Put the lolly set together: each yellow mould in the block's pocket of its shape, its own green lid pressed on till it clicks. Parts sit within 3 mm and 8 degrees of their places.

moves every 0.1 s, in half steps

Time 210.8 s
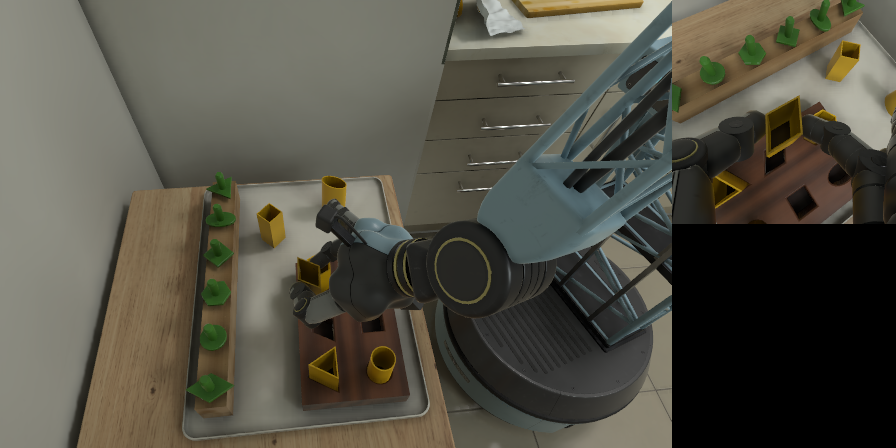C554 R493631320442573536548495587025t500474675i530604673m500523677r470604673e587480316

hold
R500500500497500499500
R500500500
R501500502500500500500
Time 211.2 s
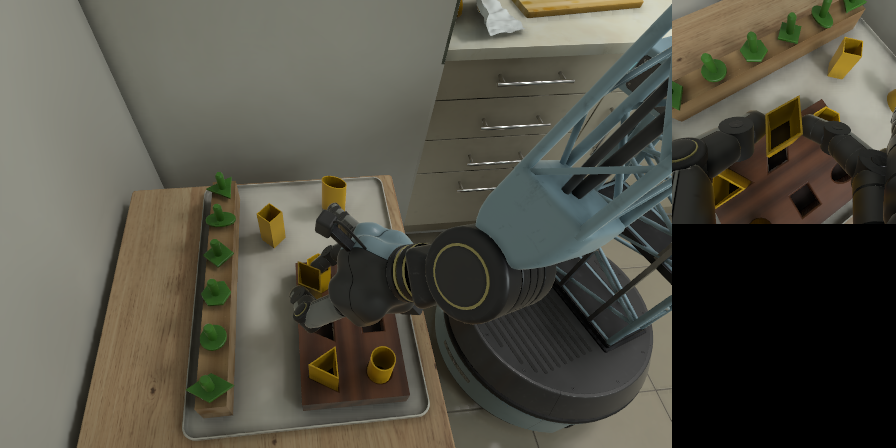C554 R493632319442574536549496587025t500474675i530604673m500523677r470604673e587480316

R508506497
R522520485501498502500
R529540481500498504500
R521562488
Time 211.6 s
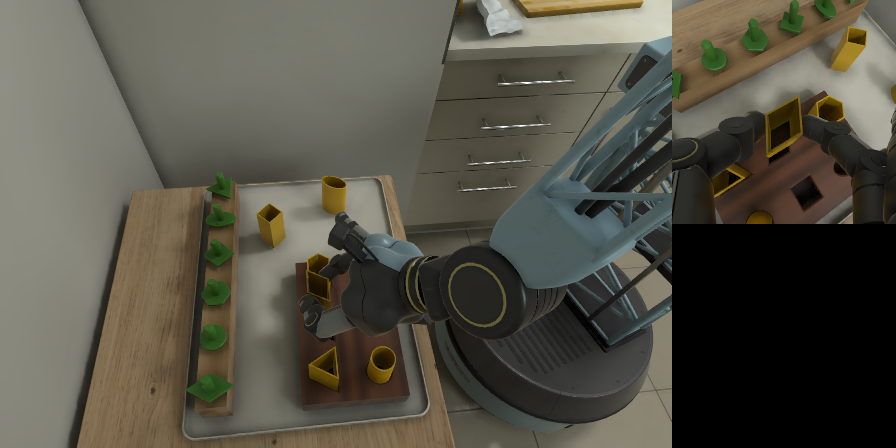C554 R496636317441573535548496588025t500474675i530604673m500523677r470604673e588483312

R507568495
R502560499e487548464
R502546499
R502542499
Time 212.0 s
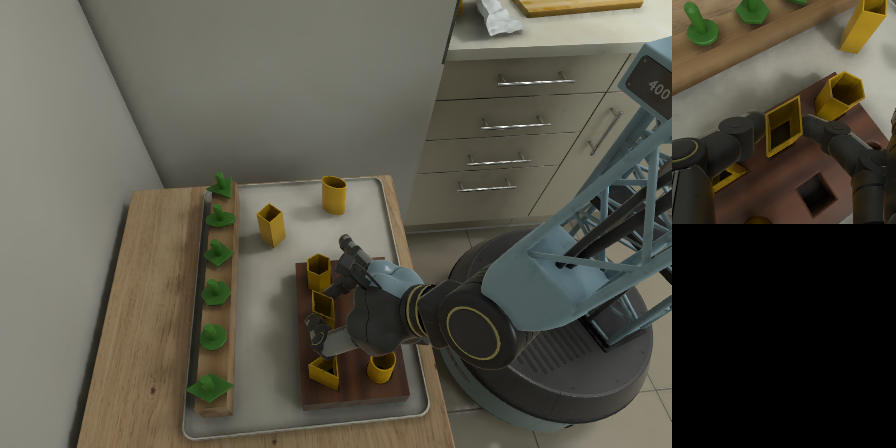C554 R497649316441572535548497588025t500474675i530604673m500523677r470604673e585493304

R500534500
R501518502
hold
hold
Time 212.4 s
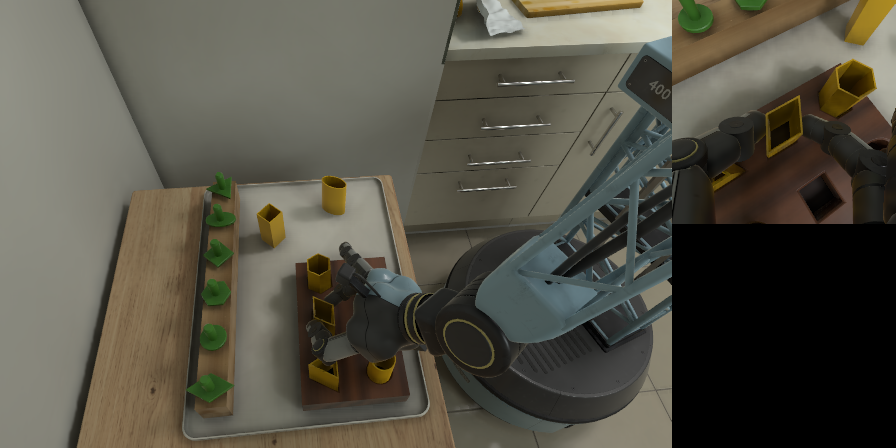C554 R498653316440572535548497588025t500474675i530605673m500523677r470604673e583497302

hold
Rt500507498i500502499m500489497r500502499
R500498500t500501500i500501500m500499500r500501500
Rt500499500m500501500
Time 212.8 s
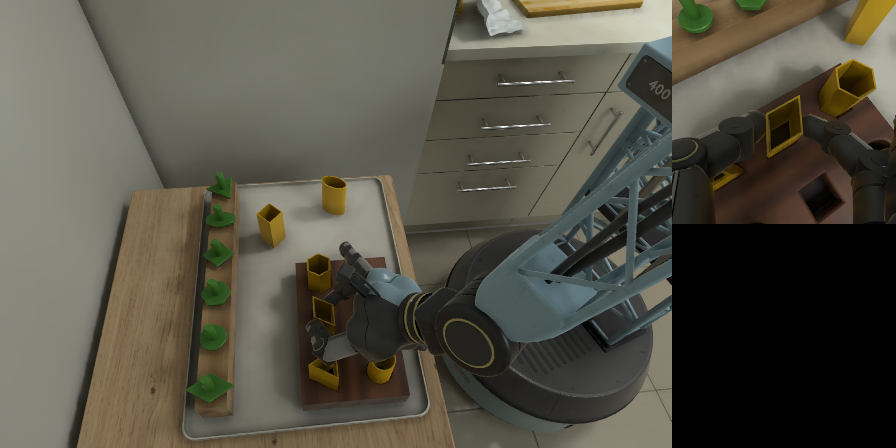C554 R497653316440572535548497588026t500474675i530605672m500523678r470605672e584497302

hold
Rt500499500
Rt500499500m500500499
Rt500495500i500502499m500505500r500502499
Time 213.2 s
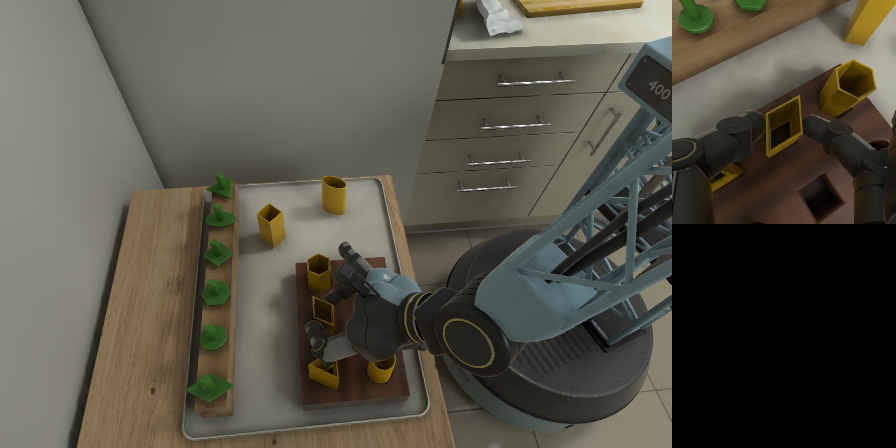C554 R497653316440572535548497588030t500472676i530604673m500525677r470604673e584497303

R500500500t500493500i500508494m500507500r500508494
Rt500498500i500514490m500503501r500514490
R500484500t500497500i500511492m500503500r500511492
R500460500t500496500i500511491m500504500r500511491
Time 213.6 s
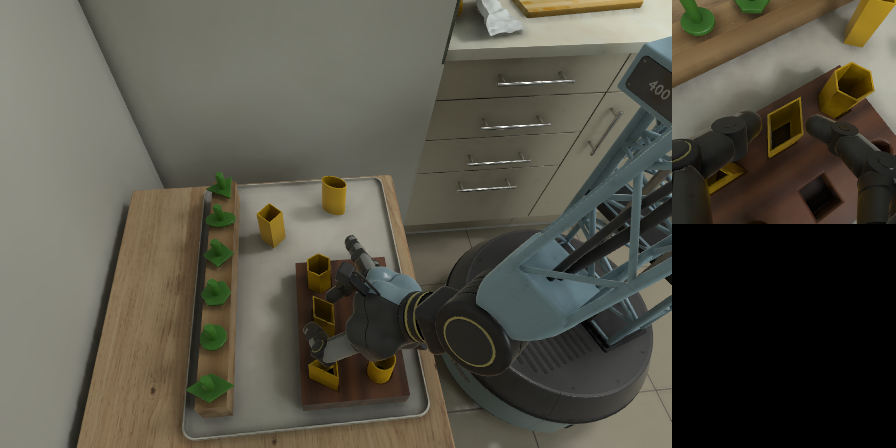C554 R497651316440572535548497588039t500467676i530616664m500530678r470616665e584496303

R501438519t500496500i500508493m500504500r500508493
R503430548502502499500i500508493r500508493
R504440575503504501500
R505460594501506502500
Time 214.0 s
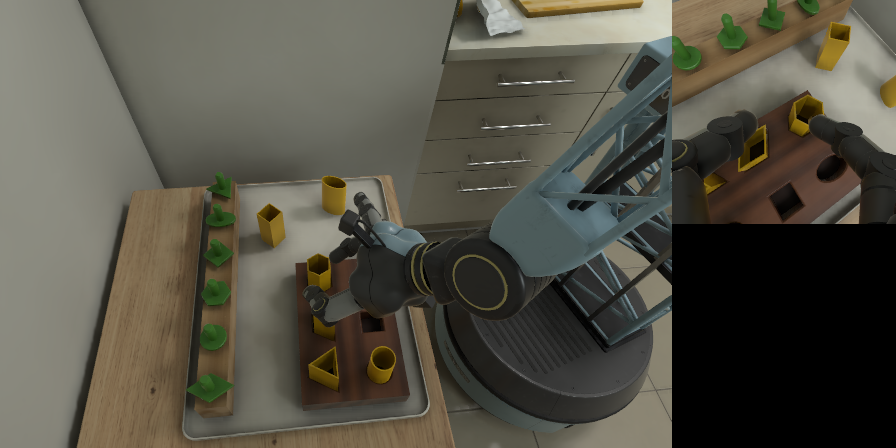C554 R498638328441572537549496587046t500464676i530624658m500533678r470624658e587484311

R506478602501506502500
R505490607503506501500e493486526
R506496609503504501500e484492525
R506500609503504503500e475494535
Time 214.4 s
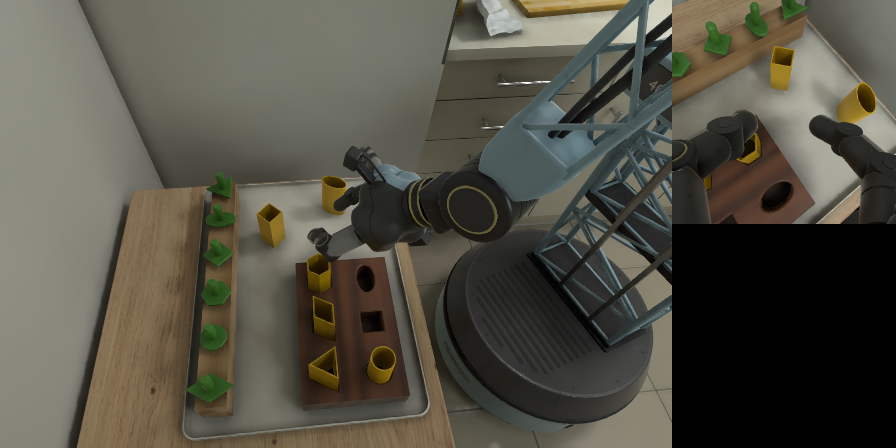C554 R499636351441570539552496585046t500464676i530624657m500533678r470624657e586480318

R508506608503506503500
R508512608503506501500
R506522602501506502500
R506536596501504502500
